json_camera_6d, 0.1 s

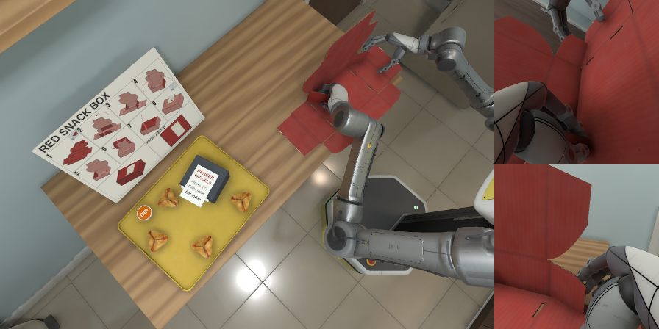R 467 -386 1031, -55 41 73, -63 -77 -5, 76, tips 11 5 134, 25 98 135, 6 97 135, -11 97 131. L 278 -229 1011, -35 -5 94, -35 94 -8, 0, tips 18 -45 133, 24 -60 135, 6 -60 134, -12 -58 131. Base. Camera 939, 0 -25 -97
{"right": {"position": [0.467, -0.386, 1.031], "rotation": [-0.540, 0.488, -0.686, -0.634, -0.772, -0.049], "gripper": 0.076, "thumb": [0.011, 0.005, 0.134], "index": [0.025, 0.098, 0.135], "middle": [0.006, 0.097, 0.135], "ring": [-0.011, 0.097, 0.131]}, "left": {"position": [0.278, -0.229, 1.011], "rotation": [0.871, 0.349, 0.346, -0.345, 0.935, -0.075], "gripper": 0.000, "thumb": [0.018, -0.045, 0.133], "index": [0.024, -0.060, 0.135], "middle": [0.006, -0.060, 0.134], "ring": [-0.012, -0.058, 0.131]}, "base": [0.000, 0.000, 0.000]}

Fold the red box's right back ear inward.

{"right": {"position": [0.471, -0.353, 1.028], "rotation": [-0.590, 0.527, -0.612, -0.604, -0.791, -0.098], "gripper": 0.075, "thumb": [0.011, 0.005, 0.134], "index": [0.025, 0.096, 0.136], "middle": [0.006, 0.096, 0.135], "ring": [-0.011, 0.097, 0.131]}, "left": {"position": [0.274, -0.221, 1.028], "rotation": [0.870, 0.357, 0.341, -0.343, 0.934, -0.104], "gripper": 0.000, "thumb": [0.018, -0.053, 0.130], "index": [0.024, -0.054, 0.133], "middle": [0.006, -0.058, 0.133], "ring": [-0.012, -0.057, 0.131]}, "base": [0.000, 0.000, 0.001]}
